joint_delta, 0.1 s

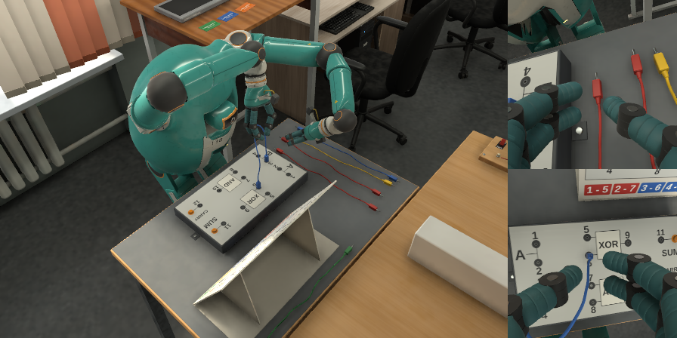R joints 150 55 -92 118 -64 91 8, 379 -88 261, 25 -23 -94, -19 -96 18, 17, tips 0 -17 145, 12 17 146, -12 17 146. L joints 101 47 -81 84 -45 105 126, 373 106 84, -76 -4 -65, 25 91 -34, 17, tips 0 18 145, 12 -16 147, -12 -17 147. Torso joints 433. Base. Camera 951 -895 1109, -43 56 -71, 82 56 -5

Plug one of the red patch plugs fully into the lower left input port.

R499521500523482504486499t500500500i500500500m500500500 L477476490464498496488501t500500500i500500500m500499500 B500500500
